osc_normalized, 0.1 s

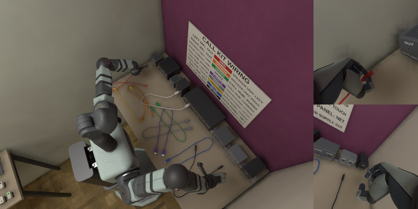R 485 -297 207, 8 20 -98, 94 -34 1, 11, tips 14 23 90, 15 56 91, 6 37 62, -8 34 55. L 371 641 45, 31 6 -95, 19 -98 0, 1, tips 16 -29 90, 16 -47 91, 5 -38 52, -9 -36 47. Base. Camera 238 -323 1411, 9 41 -91, 91 -39 -9

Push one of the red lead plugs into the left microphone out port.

[0.000, 0.000, 0.000, 0.000, 0.000, 0.000, 0.73, 0.000, 0.000, 0.000, 0.000, 0.000, 0.000, 0.000, 0.000, 0.000, 0.000, 0.000, 0.000, 0.040, 0.003, -0.021, 0.000, 0.000, 0.000, 1.00, 0.000, 0.000, 0.000, 0.000, 0.000, 0.000, 0.000, 0.000, 0.000, 0.000, 0.000, 0.000, 0.000, 0.000, 0.000]
